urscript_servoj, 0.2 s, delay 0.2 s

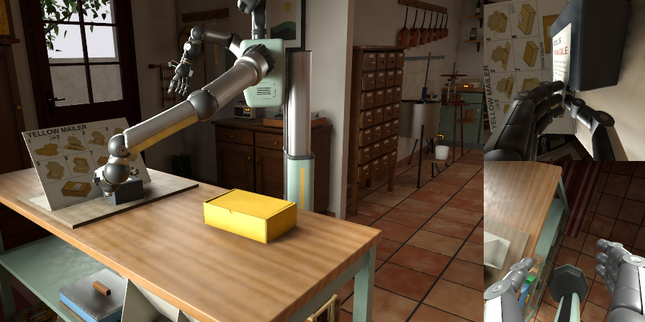R joints 144 69 -121 132 -81 6 -99, 475 -331 356, 40 -1 -91, -31 -94 -13, 100, tips 0 -60 145, 23 58 147, 0 58 147, -23 58 147. L joints 55 52 -66 35 -56 58 14, 636 429 95, 47 -78 -41, -20 36 -91, 0, tips 0 7 144, 23 -10 147, 0 -10 146, -23 -6 146. Torso joints 820. Base. Camera 161 1768 510, -1 -97 -25, -100 2 -3
servoj([2.5212, 1.2036, -2.1169, 2.3119, -1.4196, 0.1012, -1.7287]) # right
rq_move(53) # right
set_thumb([0.000, -0.060, 0.145]) # right
set_index([0.023, 0.058, 0.147]) # right
set_middle([0.000, 0.058, 0.147]) # right
set_ring([-0.023, 0.058, 0.147]) # right
servoj([0.9515, 0.9110, -1.1575, 0.6083, -0.9854, 1.0061, 0.2372]) # left
rq_move(255) # left
set_thumb([0.000, 0.007, 0.144]) # left
set_index([0.023, -0.010, 0.147]) # left
set_middle([0.000, -0.010, 0.146]) # left
set_ring([-0.023, -0.006, 0.146]) # left
set_torso([0.820])
set_base([0.000, 0.000, 0.0000])

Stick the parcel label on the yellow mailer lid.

servoj([2.5229, 1.2046, -2.1160, 2.3144, -1.4210, 0.1020, -1.7272]) # right
rq_move(54) # right
set_thumb([0.000, -0.059, 0.145]) # right
set_middle([0.000, 0.057, 0.147]) # right
set_ring([-0.023, 0.057, 0.147]) # right
servoj([0.7574, 1.0321, -0.7864, 0.9158, -1.0689, 0.7873, 0.2950]) # left
set_thumb([0.000, -0.002, 0.139]) # left
set_index([0.023, -0.002, 0.144]) # left
set_middle([0.000, -0.003, 0.144]) # left
set_ring([-0.023, -0.002, 0.144]) # left
set_base([0.000, 0.000, -0.0003])
